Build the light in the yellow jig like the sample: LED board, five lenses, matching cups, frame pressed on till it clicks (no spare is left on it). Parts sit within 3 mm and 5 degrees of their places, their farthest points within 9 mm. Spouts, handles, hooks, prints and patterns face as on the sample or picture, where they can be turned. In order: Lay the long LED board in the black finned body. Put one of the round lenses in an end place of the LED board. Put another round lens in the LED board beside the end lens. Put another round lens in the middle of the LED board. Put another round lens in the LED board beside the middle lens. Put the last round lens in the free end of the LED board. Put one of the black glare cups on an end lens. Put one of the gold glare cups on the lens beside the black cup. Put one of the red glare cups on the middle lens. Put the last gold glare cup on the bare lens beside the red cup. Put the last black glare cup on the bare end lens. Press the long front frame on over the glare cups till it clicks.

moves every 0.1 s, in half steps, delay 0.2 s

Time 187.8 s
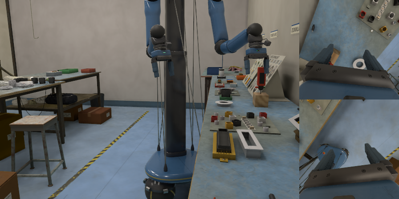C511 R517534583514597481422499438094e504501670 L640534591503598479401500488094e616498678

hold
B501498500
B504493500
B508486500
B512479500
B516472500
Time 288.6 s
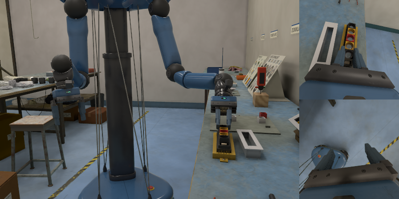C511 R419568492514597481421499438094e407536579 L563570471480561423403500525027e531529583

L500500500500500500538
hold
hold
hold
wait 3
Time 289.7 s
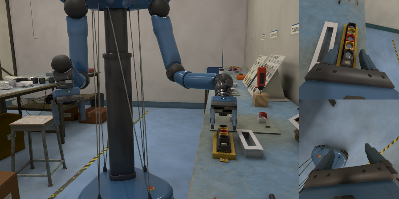C511 R419568492514597481421499438094e407536579 L563570471480561423403500525065e531529583

L542466463498496500500
L557480450496494500500
L561498447494492501500
L554516456494492503500
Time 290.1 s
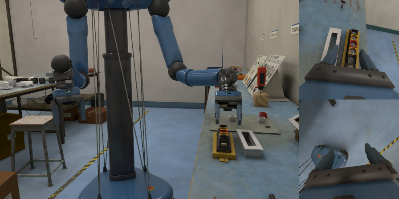C511 R419568492514597481421499438094e407536579 L570563465481560422403500523065e537524576

L537528472
L520530484498496500500
L509526493
L504518498
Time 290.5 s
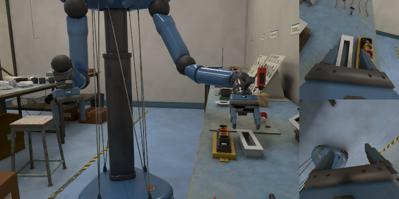C511 R420568492514597481421499438094e407536579 L580567457484557419402500519065e544517568

L502510500
hold
hold
hold
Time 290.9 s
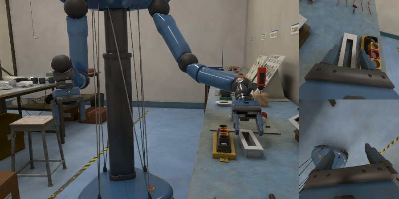C511 R419568492514597481421499438094e407536579 L581571456485557419402500518065e545516567

L498510500
L498518500
L500518498
L500512498500502500500
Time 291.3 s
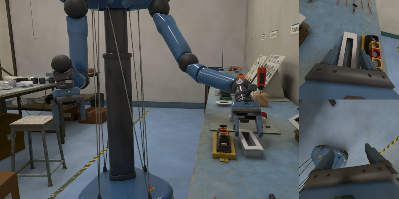C511 R419568492514597481421499438094e407536579 L581573456485557419402500518065e545516566

L500508498
L500504500
hold
hold
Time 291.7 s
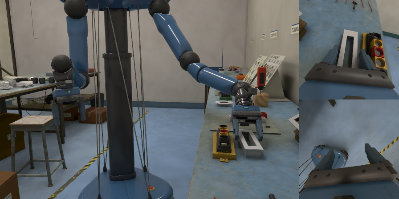C511 R419568492514597481421499438094e407536579 L581575456484557419402500519065e546514564

L500500500500500498481
hold
hold
hold
hold
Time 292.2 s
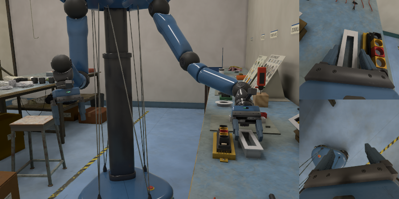C511 R419568492514597481421499438094e407536579 L581575456484557419402501519065e546514564

hold
L500496502
L500484502
L498468500500500500490
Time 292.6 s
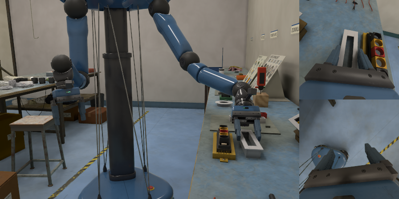C511 R419568492514597481421499438094e407536579 L581575456484557419402501519054e546514565

L492446501
L486428499
L468430501500504500500
L448442501500506502500
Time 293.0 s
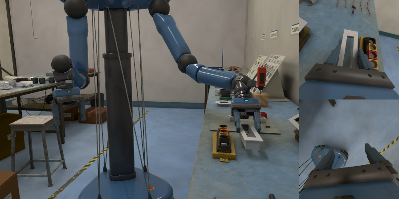C511 R420568492514597481421499438094e407536579 L579564456485557419402501519054e543518568

L438466502500506502500
L438488502500506500500
L446504502
L454510501498504500500
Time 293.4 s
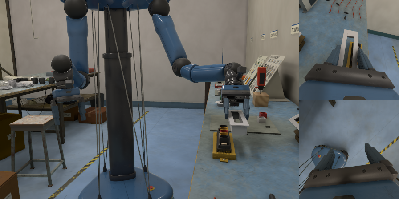C511 R419568492514597481421499438094e407536579 L567556457481557420403500523054e536523572

L470518503
L486524501
L496524500
L500520500
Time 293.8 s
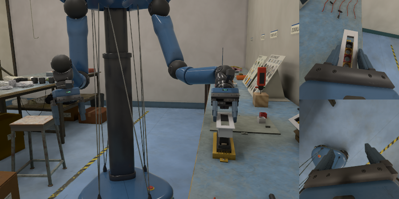C511 R419568492514597481421499438094e407536579 L559560457480557420403500525054e533525574

L500514500
L500510502
L500506502
hold
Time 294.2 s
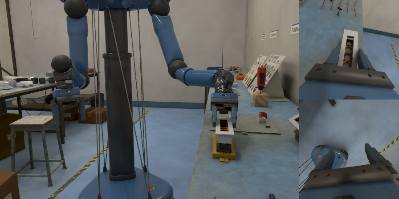C511 R419568492514597481421499438094e407536579 L559564457480557420403500525054e533524574

L500500500
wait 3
L500500500
L500504500500500502500
L500504500
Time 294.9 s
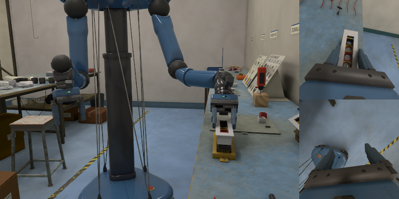C511 R419568492514597481421499438094e407536579 L559564457480557420403500525054e533524574

L500506502
L500508502
L500512500
L500516500
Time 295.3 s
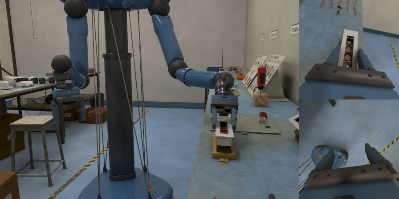C511 R419568492514597481421499438094e407536579 L559566457479557420403500525054e533524573

L500518500
L500520502
L500524502
L500526500
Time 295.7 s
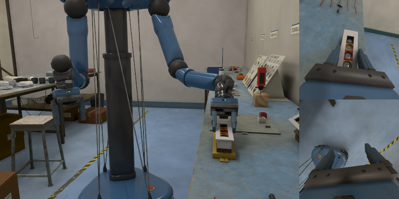C511 R419568492514597481421499438094e407536579 L560568457479556420403500525054e534524573

L500526500
hold
hold
L500520500
L500512500
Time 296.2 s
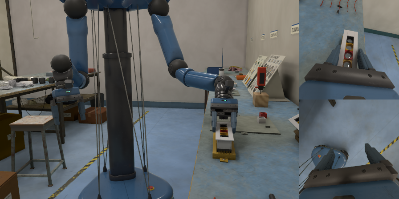C511 R419568493514597481421499438094e407536579 L560568457479555419403500525054e534524573

L500504500
L500494500
L500490500
L498490500
